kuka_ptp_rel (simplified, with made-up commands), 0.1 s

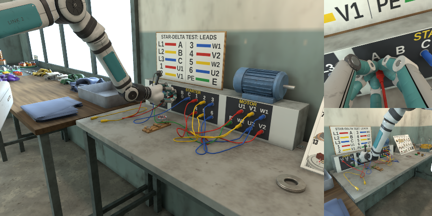R joints -29 65 82 -158 47 -36, 814 340 104, 95 21 -22, -10 -45 -89, 11, tips 0 -10 143, 11 -5 145, 13 8 144, -12 9 144, -11 -4 146. Torso joints 701. Camera 290 -667 403, 40 86 -31, 91 -42 -1

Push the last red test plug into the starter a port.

PTP_REL {A1 -0.31, A2 -1.60, A3 3.10, A4 0.08, A5 1.45, A6 0.94}
GRIP(19.4)
SET_thumb({thumb_x 0.0, thumb_y -1.7, thumb_z 0.2})
SET_index({index_x 1.3, index_y -0.7, index_z 0.4})
SET_middle({middle_x 0.8, middle_y 1.8, middle_z 0.4})
SET_ring({ring_x -1.7, ring_y 2.5, ring_z 0.8})
SET_little({little_x -1.5, little_y -0.4, little_z -0.1})
